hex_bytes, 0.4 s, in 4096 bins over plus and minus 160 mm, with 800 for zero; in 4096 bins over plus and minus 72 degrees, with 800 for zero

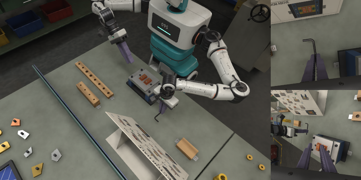R -25 737 716, 45 74 -50, -50 68 54, 26. L 156 920 505, 0 100 0, -67 0 74, 6. Base. Camera 983, 1 82 58, 100 -1 0

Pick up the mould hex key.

800800800800800800CBF7DD8983E87AB7FD800FFF800800800
